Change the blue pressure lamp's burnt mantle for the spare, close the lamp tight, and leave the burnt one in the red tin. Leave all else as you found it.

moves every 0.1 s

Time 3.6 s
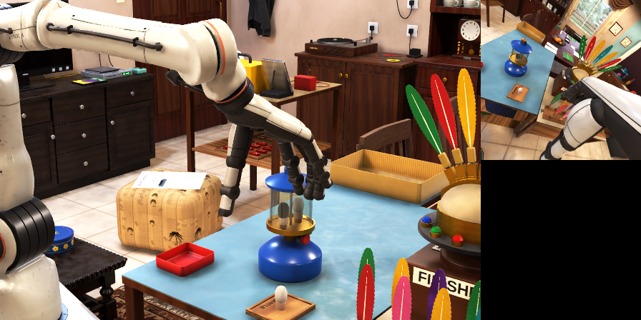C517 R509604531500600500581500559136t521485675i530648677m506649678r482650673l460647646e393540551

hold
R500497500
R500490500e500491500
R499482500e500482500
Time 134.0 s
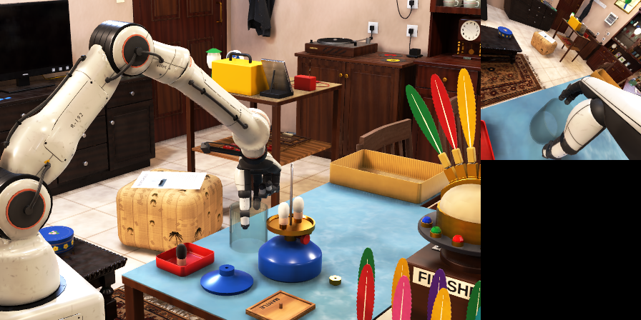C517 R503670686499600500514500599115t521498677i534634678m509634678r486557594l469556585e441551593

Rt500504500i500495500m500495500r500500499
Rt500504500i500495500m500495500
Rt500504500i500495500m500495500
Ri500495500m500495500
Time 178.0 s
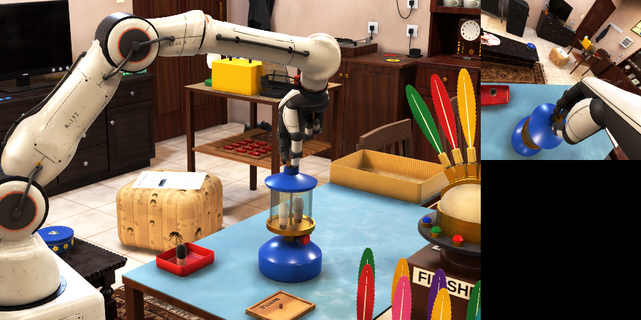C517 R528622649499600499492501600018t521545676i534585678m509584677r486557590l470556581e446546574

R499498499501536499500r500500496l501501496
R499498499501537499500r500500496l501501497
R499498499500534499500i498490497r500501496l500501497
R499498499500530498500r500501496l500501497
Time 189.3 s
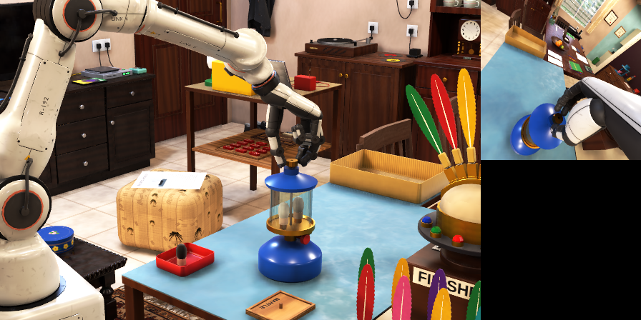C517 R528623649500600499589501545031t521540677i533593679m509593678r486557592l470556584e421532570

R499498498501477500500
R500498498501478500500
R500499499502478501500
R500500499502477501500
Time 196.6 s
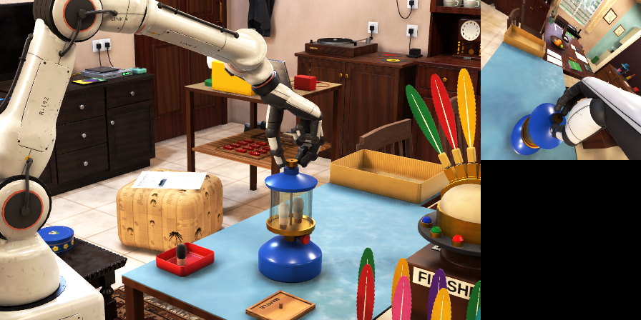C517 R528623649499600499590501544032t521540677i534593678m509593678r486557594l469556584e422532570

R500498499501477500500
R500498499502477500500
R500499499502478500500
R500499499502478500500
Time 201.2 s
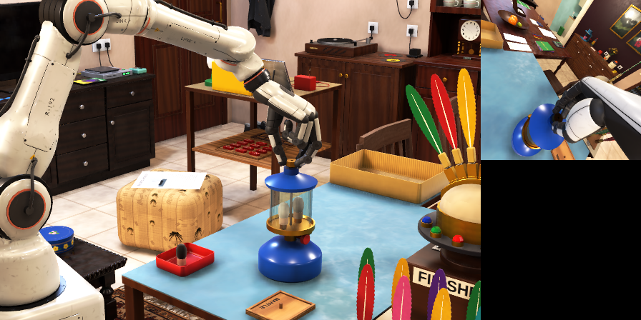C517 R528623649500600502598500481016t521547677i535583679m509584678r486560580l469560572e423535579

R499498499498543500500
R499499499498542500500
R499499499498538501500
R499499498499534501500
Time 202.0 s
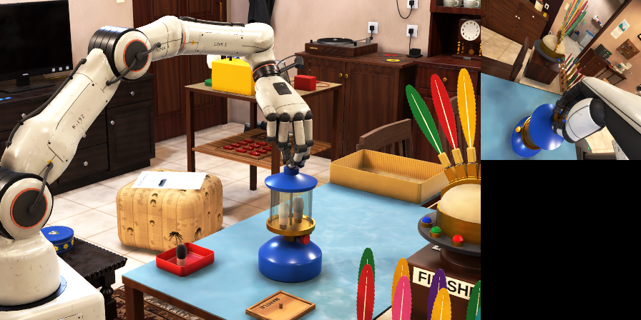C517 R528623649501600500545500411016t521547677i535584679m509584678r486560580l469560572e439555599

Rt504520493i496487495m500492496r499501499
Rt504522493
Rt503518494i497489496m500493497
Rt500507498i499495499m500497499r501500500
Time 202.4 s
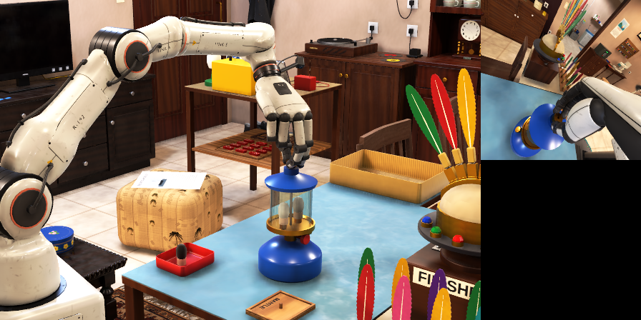C517 R528623649501600500545500411016t522546677i534584679m509583678r485561579l469560572e439555600

R499498498500499501500t499500500i501500500m500501500
Rt499499500i500501500m500502500
R499499498500499500500t499499500i500501500m500502500
R499499499500495500500t499498500i500502500m500502500
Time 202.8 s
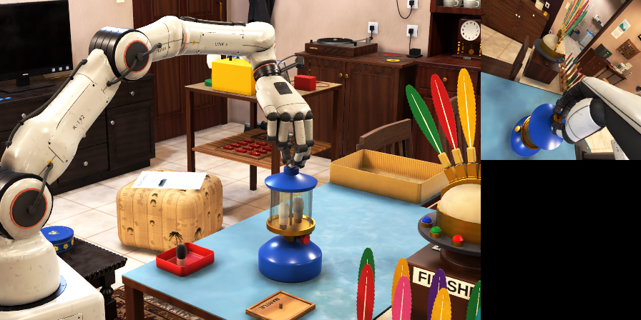C517 R528623649500600500546500411021t522544677i535586679m509585678r487560579l469560572e439555599

R499499499500490500500t499496500i500505500m500505500r499499502l500499501
R500499498500480500500t500494500i499509499m500506500r499498506l501498505
R500499498500470500500t500497500i499506499m500505500r499499504l501497508
R499498499501463500500t500500499i499502499r500498508l500498505
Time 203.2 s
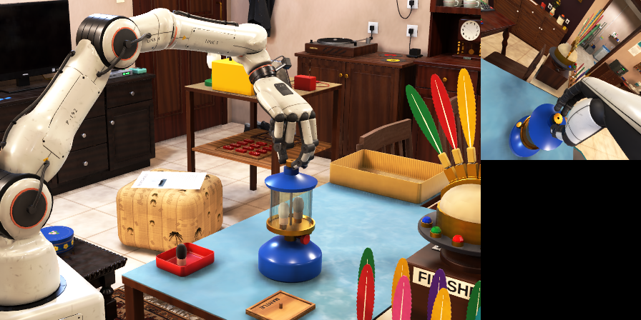C517 R528623649500600499565500424032t521539677i534593679m509591678r486559584l469558575e433546593

R499498499501460500500t500502500r500499506
R500498498501458500500t500501500i500499500r500499506l501500502
R500498499502456500500i500499500
R500498499502456499500r500500503l501500502
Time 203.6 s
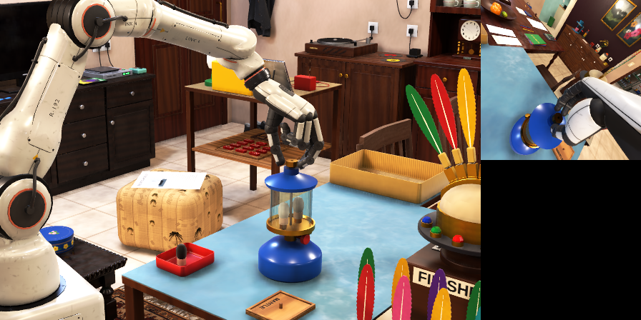C517 R528623649499600498599501486031t521540677i534593678m509592678r486557592l469557580e424535579

R500497498502463499500r500500502l500500502
R500498498502468500500l500500502
R500498498502472500500l500500502
R500498498502475499500
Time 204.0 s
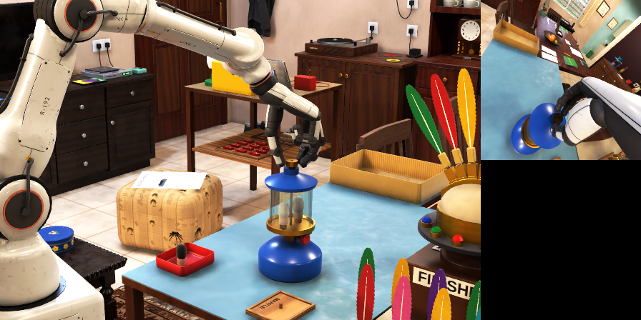C517 R528623649499600498593501536031t521540677i534593678m509592678r486557594l469556583e421532571

R500498498502477500500l501499501
R500498499501478500500l501499501
R501498499501478500500
R500498499502477500500
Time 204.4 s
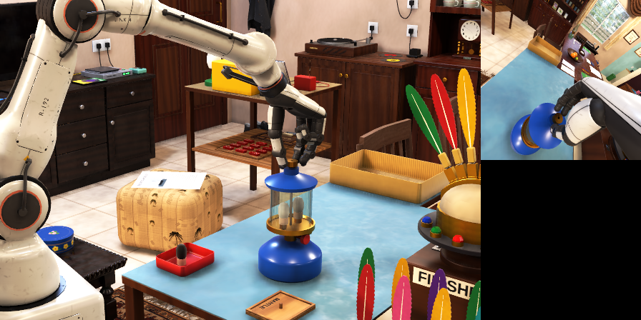C517 R528623649500600498575501566031t521540677i534593678m509592678r486557594l470556584e423532569

R500499499502477501500
R500499499501476501500
R500499499501474501500
R500499499501471501500
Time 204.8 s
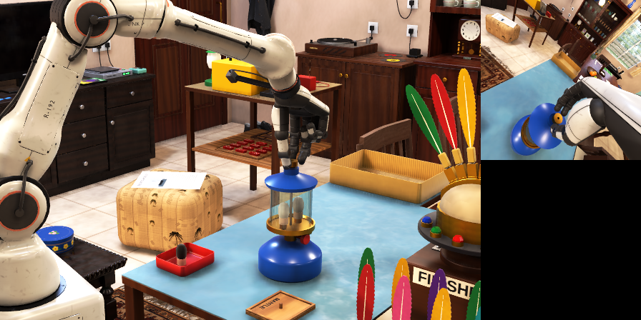C517 R528623649501600499546501589031t521540677i534593678m509592678r486557594l470556584e430534569

R500499499501467501500
R500500499501464501500
R499500500501463501500
R500499500501463502500
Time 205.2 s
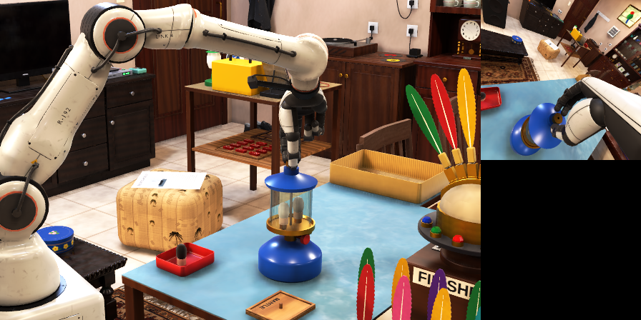C517 R528622649502600500494500600031t521540677i534593678m509592678r486557594l470556584e442542573

R500499499500471502500
R499500499500482502500
R498499499500491501500
R499500499500497501500
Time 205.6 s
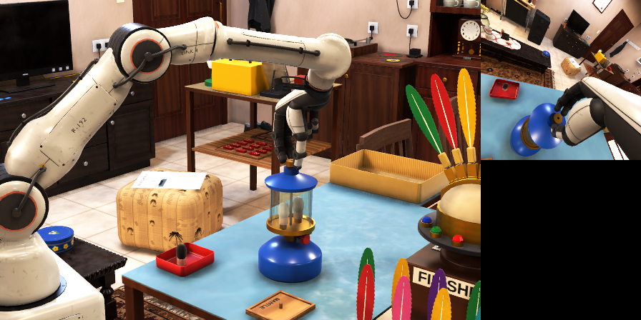C517 R528622649501600500463500593031t521540677i534593678m509592678r486557594l470556584e451551577

hold
hold
Rt500502500i500499500m500499500
Rt500505500i500495500m500495500
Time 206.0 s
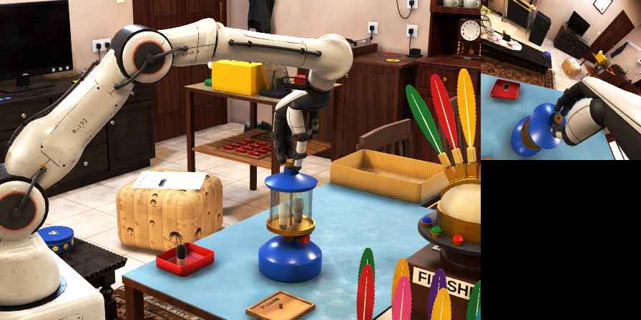C517 R528623649500600500463500593030t521541677i534592678m509592678r486557594l470556584e452552577

R499499499500501500500t500505500
Rt500505500i500495500m500495500
R499498500500501500500t500499500i500495500m500495500
R499499500500502500500t500499500i500495500m500495500
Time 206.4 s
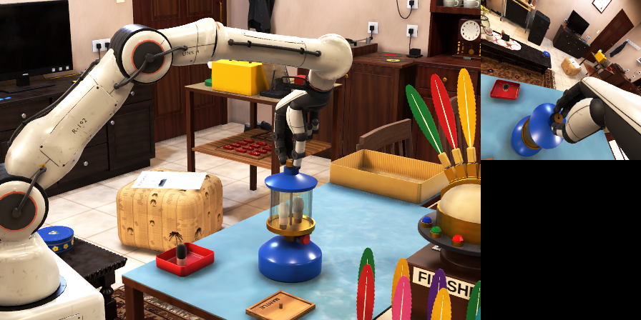C517 R528623649500600500464500593021t521544677i534587678m509587678r486557594l470556584e452551577

R499499500500506500500i499500500m500495500
R500499499500512500500t500507498i499498499m500499499
R500499498500523500500t501516496i499494498m500496497r500501497l500500498
R499499498500533499500t503523493i498489496m499492495r500500496l501500496
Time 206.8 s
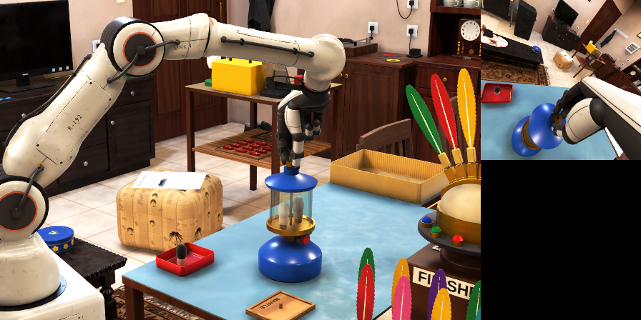C517 R529623649499600500478500598020t521544677i534585678m509584678r486557594l470556584e447546574

R498498499500536499500t503523493i498488496m499490496r500500496l501501496
R498498499500536499500r500500496l501501496
R499498499500535498500t504522493r500500496l501501497
R498498499500530498500r500501496l500501497
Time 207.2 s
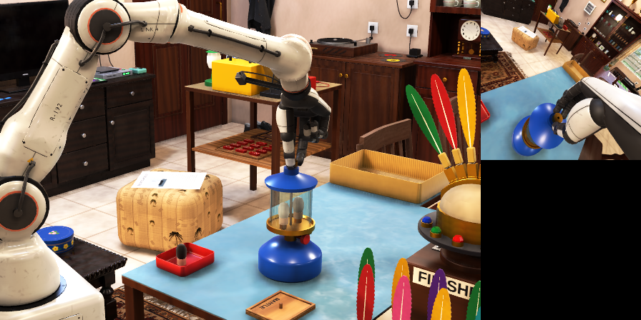C517 R528623649499600500538501593017t520546676i534585678m508583677r486557587l470557578e433536570

R498498499500527498500r500501496l500501497
R499498499499526499500
R499498499499524499500r500501496l500501497
R499498500499523499500
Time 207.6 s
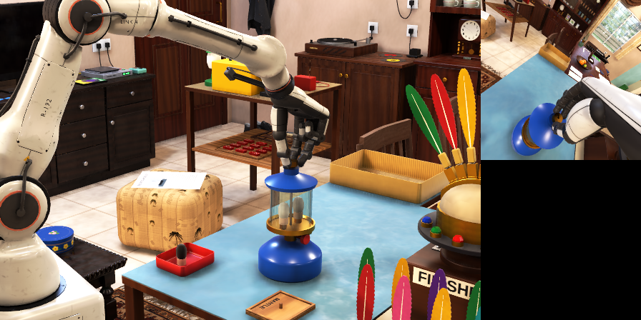C517 R528623649499600500571501571017t520546676i534585678m508583678r486558583l470558575e425532569

R498498500499522499500
R498498500499522499500t504522493r499502498l500501499
R499498500499523499500
R499498500499525499500
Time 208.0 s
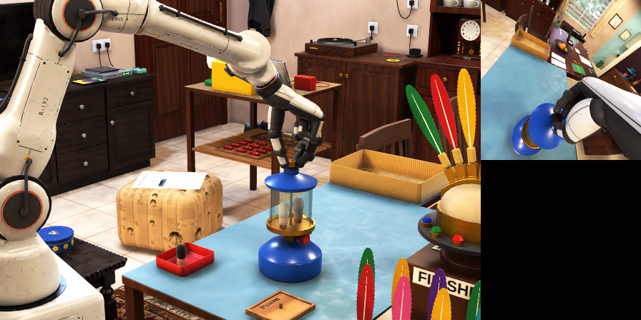C517 R528623649499600500589501546017t520546676i534585678m508583678r486560580l469559573e421531570

R499498500499527499500
R499498500499529499500
R499498500499534499500
R499498500499541500500
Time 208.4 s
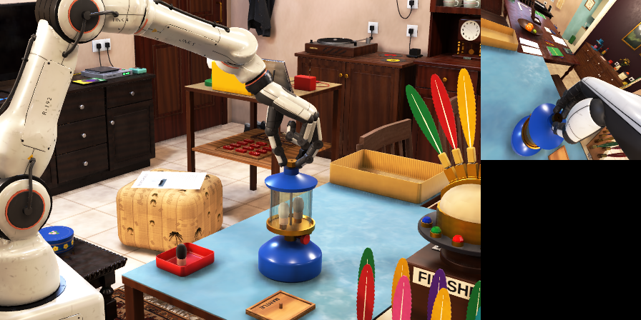C517 R528623649500600501600500497017t520546676i534585678m508583678r486560580l469560573e422533576

R499498500498544500500
R499498500498543500500
R499498500498541500500
R500498499499539500500
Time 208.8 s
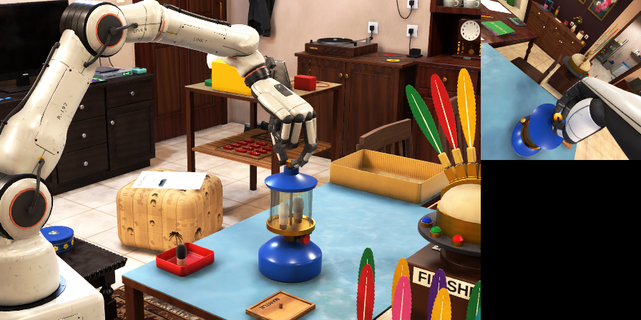C517 R528623649500600501578500437017t520546676i534585678m508583678r486560580l469560573e430543590

R500498499499535500500
R500498499499526501500
R500498499499516501500
R499498499500508501500
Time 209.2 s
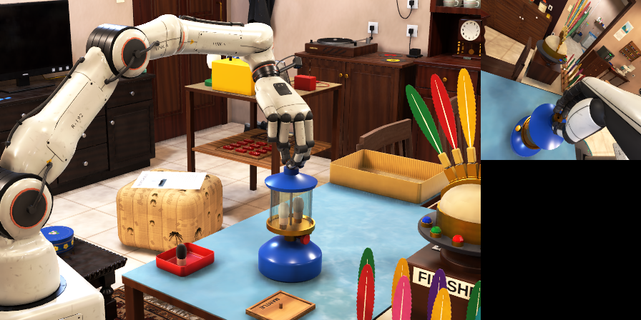C517 R528623649500600500547500412017t520546676i534585678m508583678r486560580l469560573e438554599

hold
hold
Rt504516496i498490497m500493497r500501499l500500499
Rt504515496m500494497
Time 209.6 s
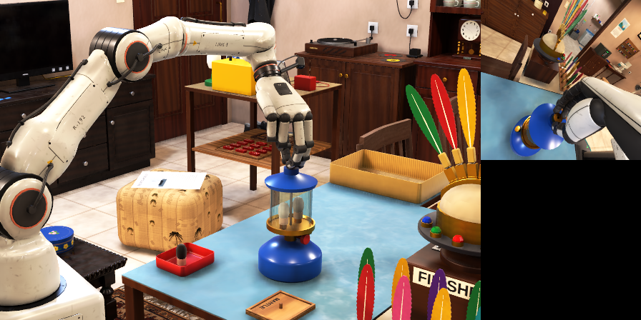C517 R528623649500600500545500411017t521546676i534585678m509583678r486560580l469560572e439555600

R500497498
Rl501500500
R500497498
Rt503518495i498489497m500493497
Rt503520494i498488496m500492496
Rt503522493i497487495m499491496
R500497498t502512497i498493498m500495498
Rt500501500i500499500m500499500
R500497498500497500500t500499500i501501500m500501500
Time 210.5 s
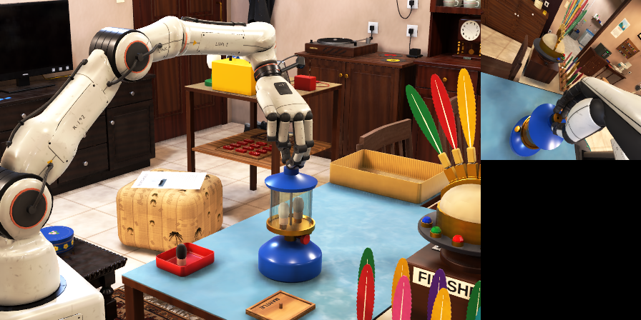C517 R528623649500600500546500411020t521544677i534586679m509583678r486561579l469560572e439555599

R500498498500493500500t500499500i500502500m500502500
R499498498500485500500t501499500i500503500m500503500
R499499499500475500500t501499499i500503500m500503500
R499499499500466500500t500496499i500506500m500507500r500499502l500499502
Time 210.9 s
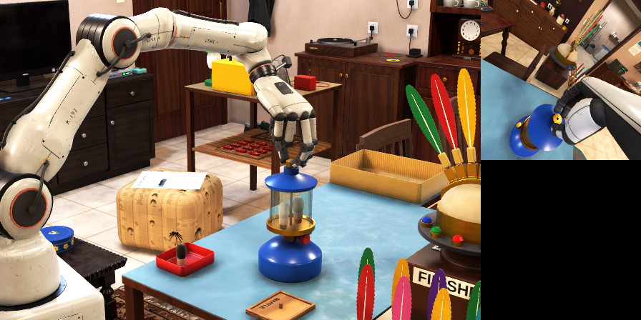C517 R528622649499600499570500429025t522542677i534589678m509587678r486561579l469560572e434548594

R499499499501461500500i500504500r500497509l501497508
R499499498501459500500t500499500r500499507l501498505
R499499498502457500500r500499504l501498508
R499499499502455500500m500501500r500500503
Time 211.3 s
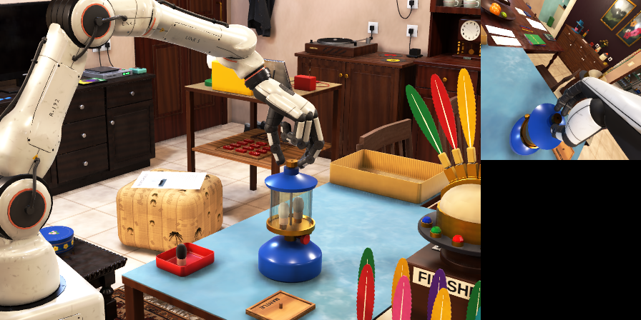C517 R528622649499600499599501485031t522540676i534593678m509592678r486558587l469556581e425536581

R499498498502459499500l501498504
R499499498502466499500r500500503l501500502
R499499499502471500500r500500503
R500499499502474500500r500500503l500500501
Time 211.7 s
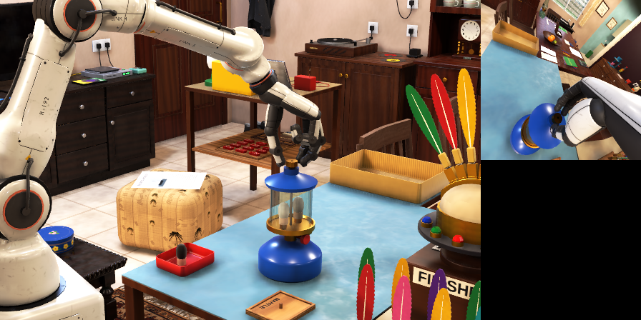C517 R528622649500600499593501536032t522540676i534593678m509593678r486558591l470556584e421532572

R500499498501476500500r500499502
R500499498501477500500r500499502
R500499499502478500500
R500499499502478500500
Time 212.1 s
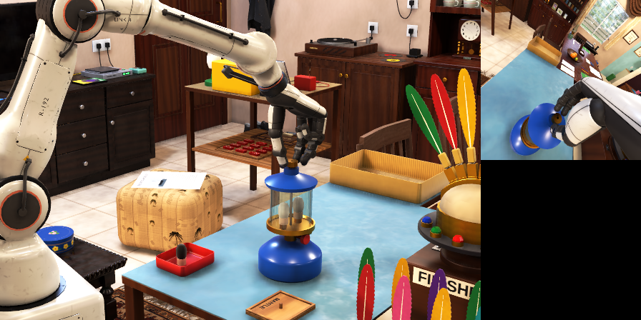C517 R528622649501600499575500566032t522540676i534593678m509593678r486557594l469555584e423532569

R499499499501478501500
R499500499501476501500
R499500499501474501500
R500500499501472501500
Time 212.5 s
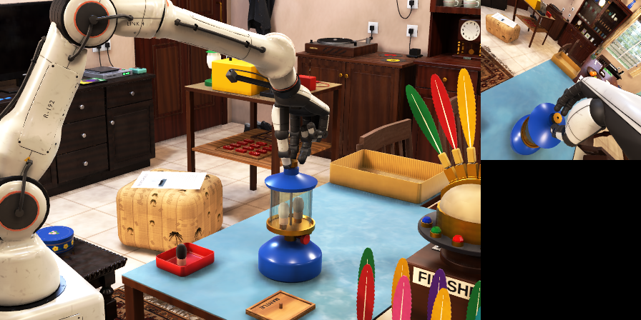C517 R528622649501600499545501589032t522540676i534593678m509593678r486557594l469555584e428534569

R500500499501469501500
R499500500501466502500
R499500500501464502500
R499500499501462502500
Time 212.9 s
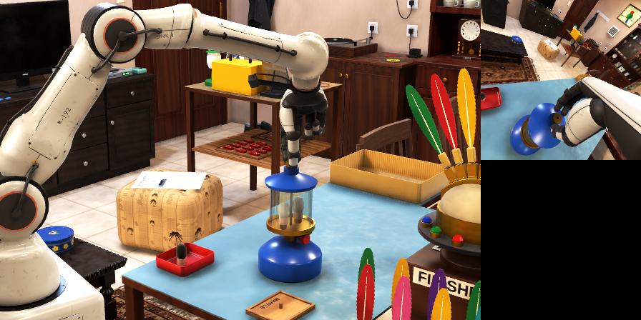C517 R529622649501600499501501600032t522540676i534593678m509593678r486557594l469555584e441541572

R499500499500466502500
R499500500500476502500
R498500500500486502500
hold
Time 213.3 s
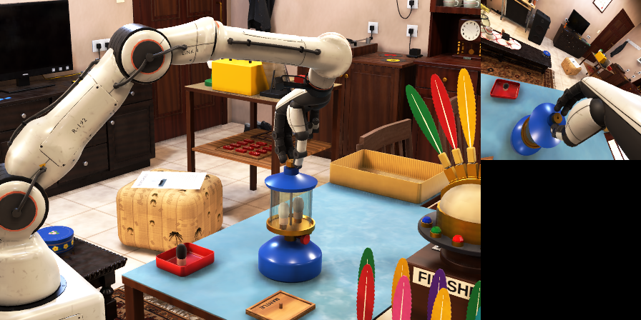C517 R529622649501600500464500593032t522540676i534593678m509593678r486557594l469555584e452551576

R499500499500499501500
R499500499
hold
Rt500504500i499494499m500496500
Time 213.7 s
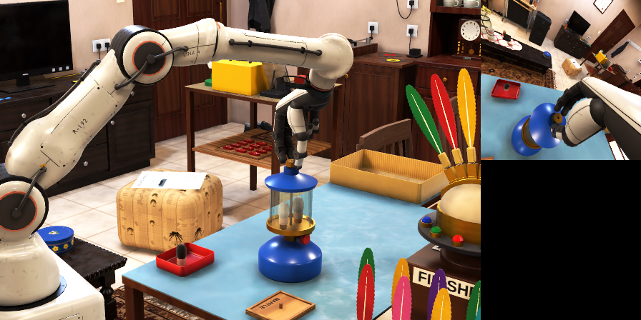C517 R528622649500600500463500593032t522540676i534593678m509593678r486557594l469555584e452552577

R499499500m500495500
R499499500500501500500t500504500i500494500m500495500
Rt500503500i500496500m500495500
R499499500500501500500t500499500i500501500m500495500
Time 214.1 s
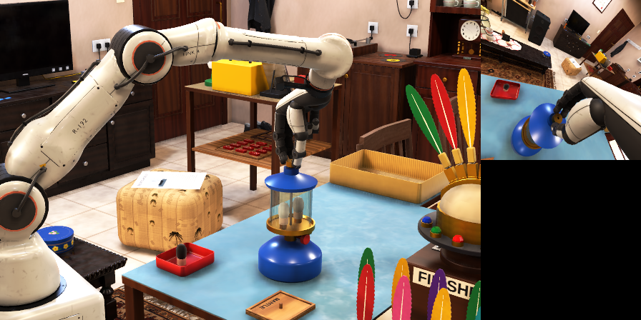C517 R528622649500600500464500593021t522544677i534586678m509586678r486557594l469555584e452552577

Rm500495500
R499499499500503500500t500507498i499496499m500498498r500500499l501500499
R499499499500507500500t501516496i499491498m500496497r500500496l501501496
R499499499500515500500t501512497i499493499m500497498
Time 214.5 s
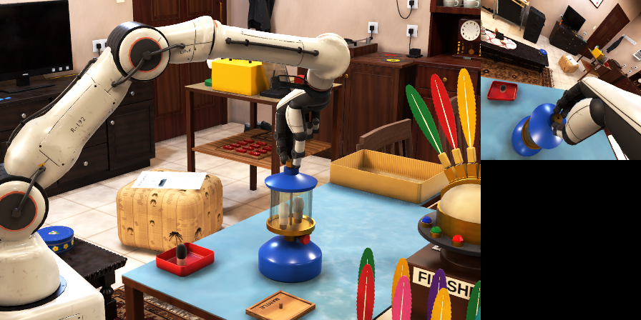C517 R528622649499600500469500595019t521544676i533585678m509585678r486557592l470555583e451550576

R499499499500526500500t502512497m500495498r500500496l501501496
R499499499501535499500t502514496i499494498m499494497r500500496l501501496
R499499499501537498500t503516495i499493497m499493497r500500496
R499499499500536498500t503519495i499492497m499492497r500501496l500501497
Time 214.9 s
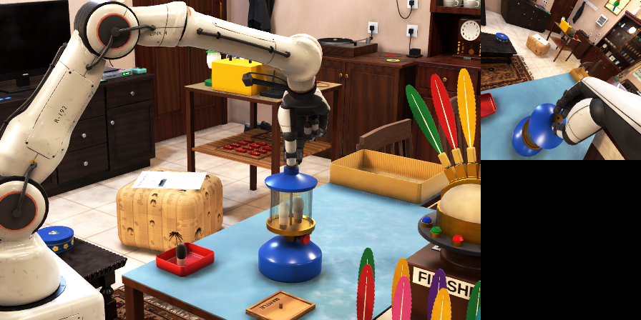C517 R528622649499600500523500597018t521545676i534585678m508585677r486557586l470557577e438539571

R499499499500533499500t503520494i498490497m500491496r499501496l500501497
R499499499500529498500t503521494r499501496l500501497
R499499499499527498500r499501497l500501497
R499499500499525499500r500502497l500501498
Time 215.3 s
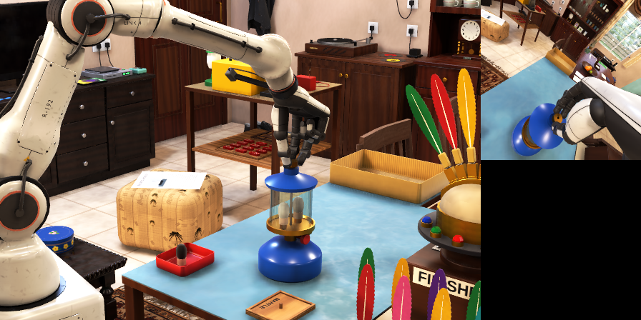C517 R528622649499600500559500581018t521546676i534585678m509585677r486558582l469558574e427533569

R499499500500523499500
R499499499499522499500
R499499499499522499500r499502499
R499499499499523499500
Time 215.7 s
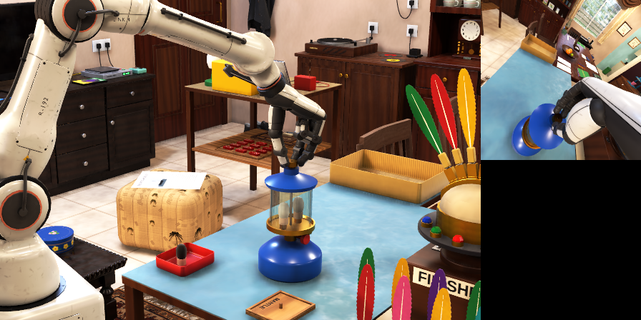C517 R528623649499600501585500552018t521546676i534585678m509585677r486561580l469559573e422532569

R499499500499523499500
R499499500499525499500
R499499499499527499500
R499499499498529499500
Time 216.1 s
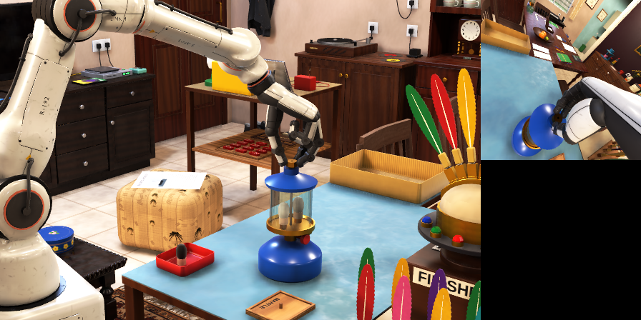C517 R528623649500600502599500515018t521546676i534585678m509585677r485561580l469559573e421532572

R499499499498535500500t505521494i498489496
R499500499498542500500
R499500499498544499500
R499500499498543500500
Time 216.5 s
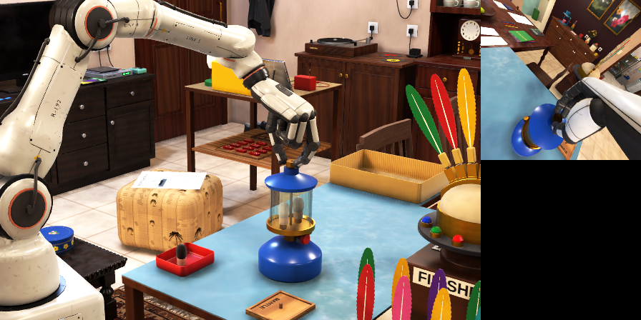C517 R528623649501600501589500454018t522546676i534585678m509585677r485561580l469559573e425537583

R499500499499541500500
R500500499498538500500
R500500499498534501500
R499500499499524501500
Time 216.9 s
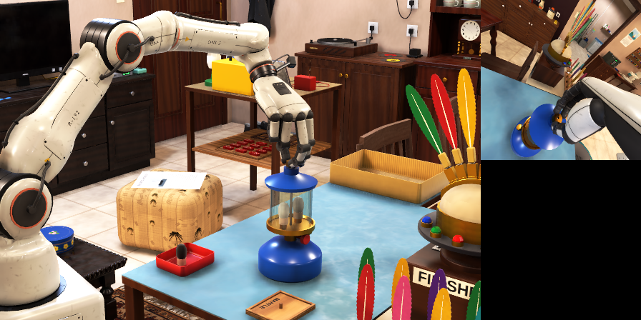C517 R528623649501600500553500415018t522546676i534585678m509585677r485561580l469559573e436550596

R499500498500514501500
R499500498500506501500
hold
hold
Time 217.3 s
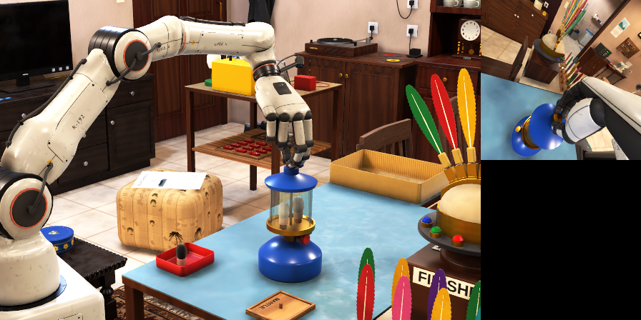C517 R528623649501600500545500411018t522546676i534585678m509585677r485561580l469559573e439554599

Rt502515496i498492498m499494498
R500500498499499501500t500504499i500498499m500498499
R500500498499495501500t500499500i500501500m500501500
R500500498500489500500t500499500i500501500m500502500
R500499498500478500500t500499500i500502500m500502500
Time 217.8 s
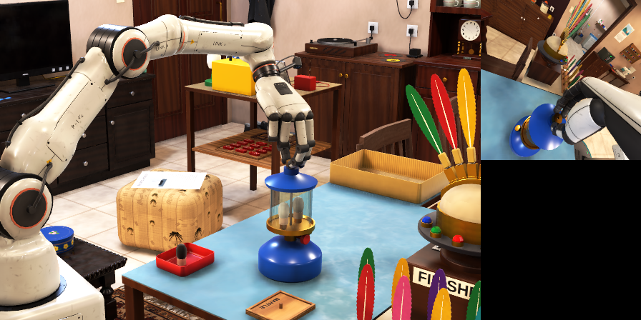C517 R528623649500600500553500415022t522543677i534587678m509586677r485561580l469559573e437552598

R499498498500469500500t500499500i500502500m500503500
R499498499501463500500t500497500i500504500m500504500
R500498499502460499500
R500498499502458499500t500499500i500503500m500503500r500499502l500499502
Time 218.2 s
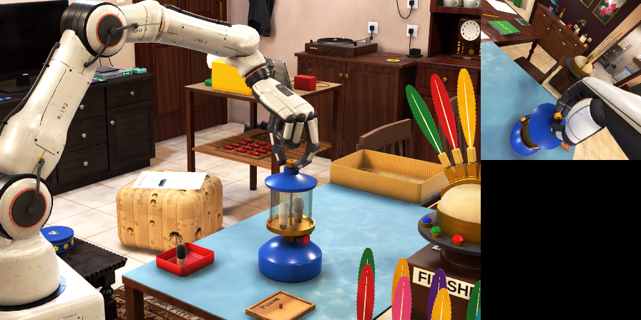C517 R528623649499600499589500455029t522541677i534591678m509590677r485561580l469559573e428539586

R499498499501456500500r500500505l500499504
R499497499501457499500r501498505l500498504
R500497498502463499500t499500500r500497509l501498507
R500498498503469500500l501498506
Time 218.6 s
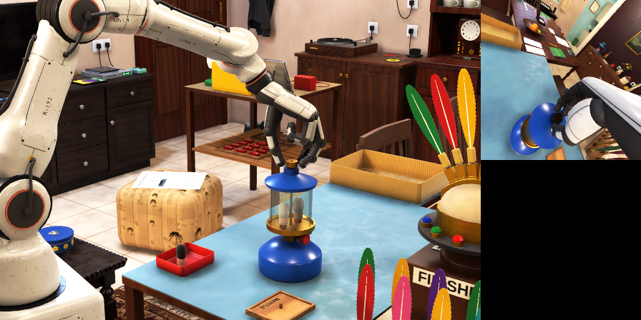C517 R528623649500600498599501516030t522541677i534592678m509592677r486558587l469557578e421533574

R500498499502473500500r500499507l501501504
R500497499502475500500m500501501r500500503l501500502
R500497498502476500500r500500502l501500502
R501498498502477500500
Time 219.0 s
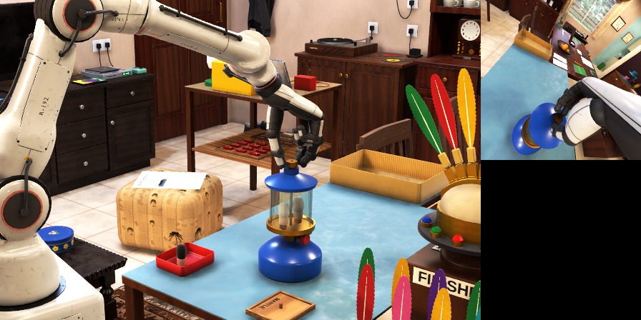C517 R528623649500600499585501553031t521541677i534592678m509593678r486557593l470556583e422532570

R501498499502478500500l500499501
R500498499502478500500
R500498499501477500500
R500498499501476500500
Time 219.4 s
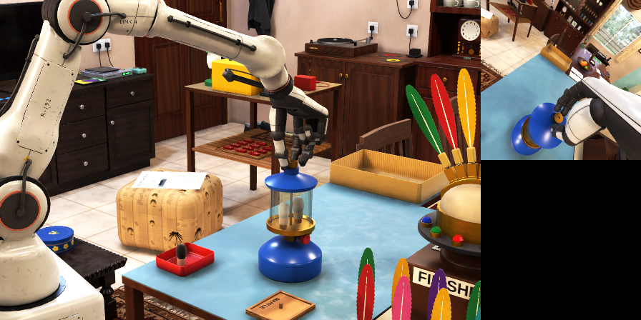C517 R528623649500600499562501579031t521541677i534592678m509593678r486557594l469555584e426533569

R500498499501473500500
R500499500501470501500
R500499500501467501500
R500499499501465501500
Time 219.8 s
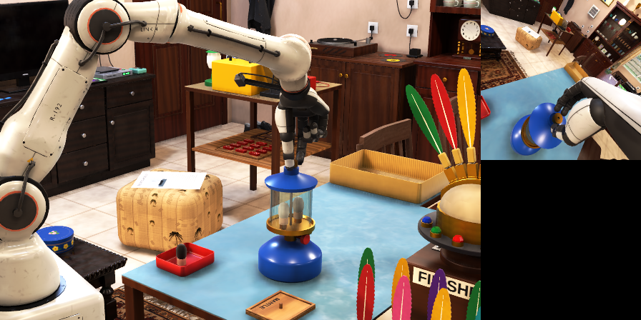C517 R528623649501600499521501598031t521541677i534592678m509593678r486557594l469555584e436538571

R499498499501463502500
R500499499501464502500
R500500500501471502500
R499499500500482501500
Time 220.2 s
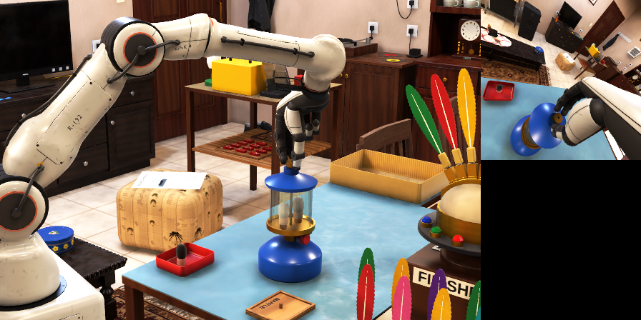C517 R528623649501600501470500595031t521541677i534592678m509593678r486557594l469555584e450549576

R499498499500492501500
hold
R499500499
hold
